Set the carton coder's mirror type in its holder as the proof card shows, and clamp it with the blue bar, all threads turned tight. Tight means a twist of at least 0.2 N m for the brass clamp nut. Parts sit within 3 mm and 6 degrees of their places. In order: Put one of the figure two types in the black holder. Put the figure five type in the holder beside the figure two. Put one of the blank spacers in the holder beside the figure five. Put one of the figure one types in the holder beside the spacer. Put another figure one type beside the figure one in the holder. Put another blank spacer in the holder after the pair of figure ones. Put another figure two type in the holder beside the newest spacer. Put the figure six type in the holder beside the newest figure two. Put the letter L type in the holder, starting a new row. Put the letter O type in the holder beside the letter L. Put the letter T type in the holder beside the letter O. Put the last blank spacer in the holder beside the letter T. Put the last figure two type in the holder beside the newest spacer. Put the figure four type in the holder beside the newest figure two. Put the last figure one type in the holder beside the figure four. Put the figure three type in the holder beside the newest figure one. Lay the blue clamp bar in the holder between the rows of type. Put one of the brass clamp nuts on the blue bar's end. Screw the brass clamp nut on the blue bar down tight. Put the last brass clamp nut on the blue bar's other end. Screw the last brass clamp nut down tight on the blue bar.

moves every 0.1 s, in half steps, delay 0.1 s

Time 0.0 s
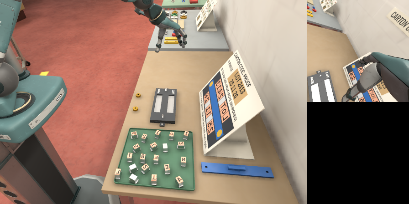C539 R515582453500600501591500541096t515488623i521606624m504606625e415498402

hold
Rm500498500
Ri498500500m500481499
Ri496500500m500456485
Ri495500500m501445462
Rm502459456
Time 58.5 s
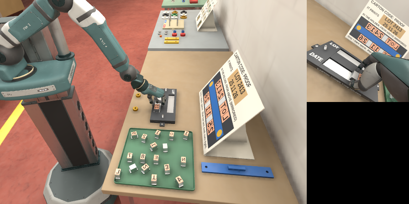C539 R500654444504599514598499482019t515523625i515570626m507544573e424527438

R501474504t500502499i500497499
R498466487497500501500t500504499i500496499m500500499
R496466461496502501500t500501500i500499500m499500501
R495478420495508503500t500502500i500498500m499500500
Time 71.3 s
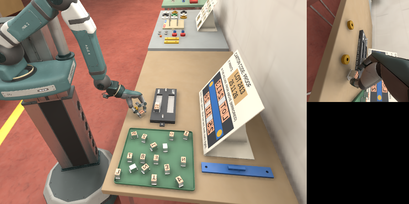C539 R479656433539579452578500563011t515529624i515565626m506544571e423525437

R503500499514512509500
R503500499519518513500
R503498497524526516500
R506498496528530518500
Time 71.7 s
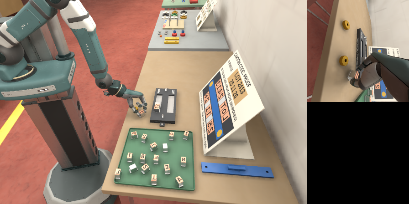C539 R479656433530585457582500557010t514529624i515565626m506544571e422524437

R506500496530534516500
R506500496532538513500
R504500495530540510500
R502500494528540509500
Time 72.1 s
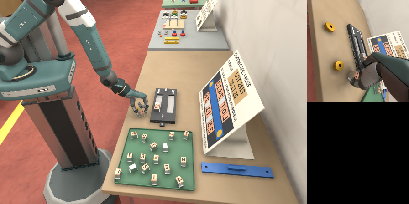C539 R479656433511595471594500535010t514529624i515565626m506544571e420521435

R502502494529540508500
R502502494528540503500
R500502494529540501500
R500502494528540499500
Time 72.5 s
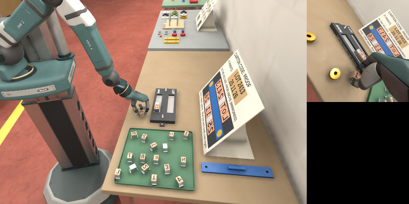C539 R479657433501600490600500507010t514529624i515565626m506544571e420521434

R498502493528542497500
R498502493529542495500
R497502495527540494500
R496504494526536492500
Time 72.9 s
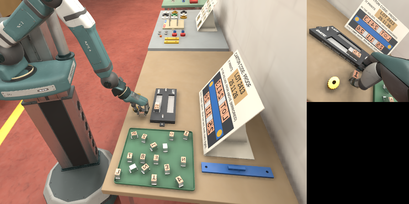C539 R479657432503599511597500477010t514529624i515565626m506544571e420522432

R497504495516524495500
R499502497
R500490500
R500476500
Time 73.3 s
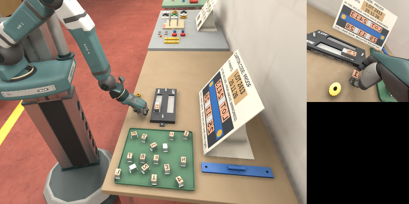C539 R479657432509597522592501461010t515529624i515565626m506544571e421523431

R500454500
R503440503500498500500
R524442523498492499500
R550458546497486501500
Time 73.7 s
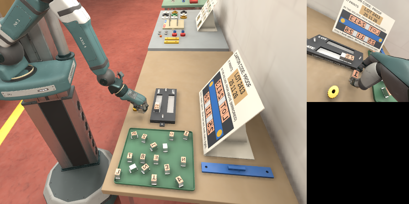C539 R479649432509597522592500461011t515529624i515565626m506544571e416516431

R575478571497480501500
R588492584496478501500
R575506573496480501500
R553518551498486499500
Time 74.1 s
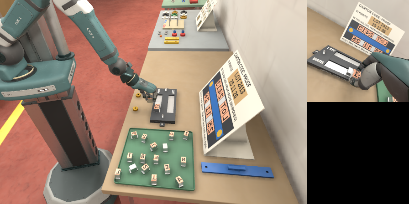C539 R493644445505598521596500473011t515529624i515565626m506544571e417517438

R528530524
R511536506
R501528498
R498516499500500500500
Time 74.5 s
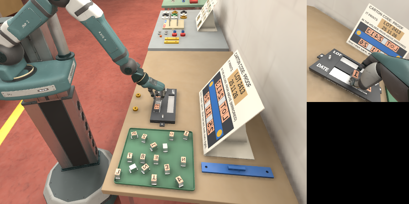C539 R500649451504598520598500479011t515529624i515565626m506544571e422524441

hold
hold
hold
R497500495501502498500
R497502491503504497500
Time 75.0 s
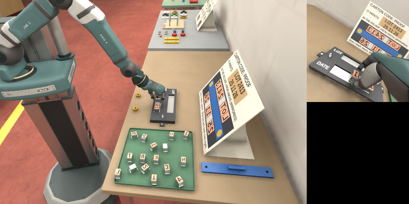C539 R500651451504598520598500479011t515529624i515565626m506544571e423525441

R497506489503506497500
R497508491
R497510495501502498500
R497512497
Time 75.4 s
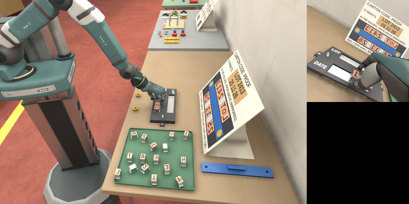C539 R500652449506598521597499476011t515529624i515565626m506544571e423526440

R497510497
R498508499
hold
hold
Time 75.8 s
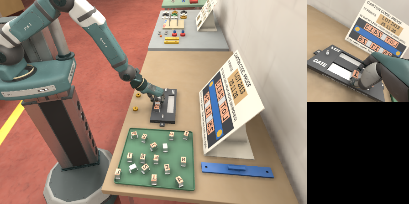C539 R500654449507598521597498475010t515529624i515565626m506544571e424527440

hold
Rt501502500
Rt500501500i500499500
Rt500499500i500501500
Rt500497500i500503500
Rt500495500i500505500
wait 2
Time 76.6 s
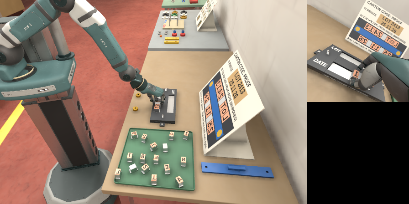C539 R499654449507598521597498476016t515526624i515569626m506544571e424527440

Rt500498500
R500498500
R501488504
R503474505t500501500i500497499m500500504
R511464491497500501500t501504500i501495499m500500502
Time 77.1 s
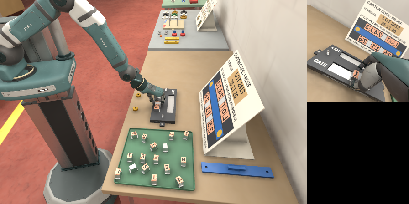C539 R500653449507597521597498476019t515524624i515571626m506544571e424527440

R523464468495500503500t501501500i500498500m500500503
R540476431493504502500t501502500i500497500m499500500
R550492401491506503500t500499500i499500500m500500501
R554500381489506503500t499500500
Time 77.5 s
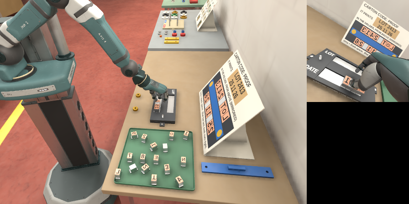C539 R504647443506598518597499475015t515526624i515568626m506544574e422524437

R555500377489506503500t499500500i500501500m500500501
R555500377489506503500
R555502377491504503500
R553502383491504503500t501500500
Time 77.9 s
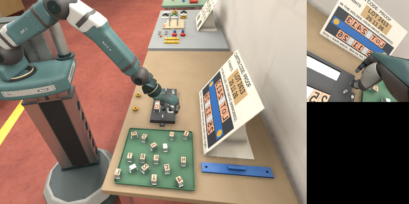C539 R516647418504599511596499471015t515526624i515568625m506543574e426531426

R548502392491502503500
R535500419493502502500
R522500446496500501500
R511498472
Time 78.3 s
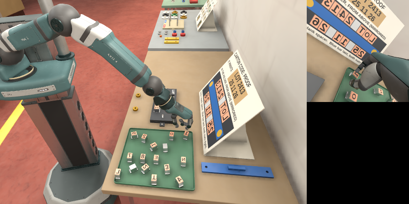C539 R526648397501600505595500469015t515526624i515568625m506543574e429541418

R504500487498500499500
R500500494
hold
hold
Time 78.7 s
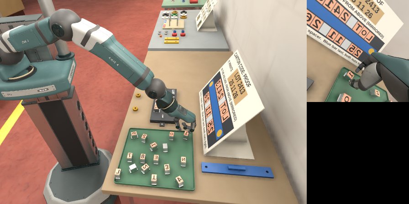C539 R527648393501600503595500469015t515526624i515568625m506543574e429544416

hold
hold
R507510504
R515520507500498500500
R514528509
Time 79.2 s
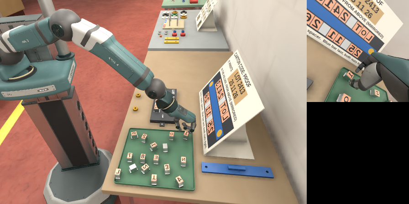C539 R528648393501600503595500469015t515526624i515568625m506543574e429544416

R507528504
R501522503
R500514500
R500508500
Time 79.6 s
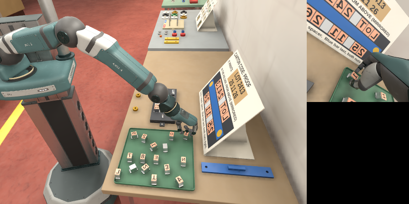C539 R529654394501600503595500470015t515526624i515568625m506543574e431550416

hold
hold
Rt500505500i500495500
hold
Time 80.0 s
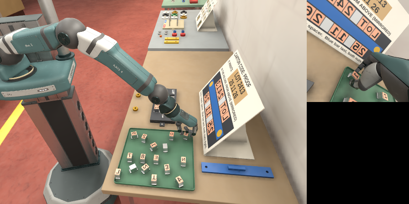C539 R530655394501600503595500470015t515526624i515568625m506543574e431550416

Rt500505500i500495500
Rt500504500i500495500
Rt499504500i500495500
Rt499500500i500498500
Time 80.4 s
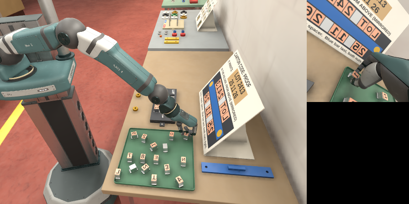C539 R530655394501600503595500470007t516531625i515562626m506543574e431550416

Rt500502499i500497499m500500499
Rm500500498
Rt501505499i501496499m500500497
Rm500500497
hold
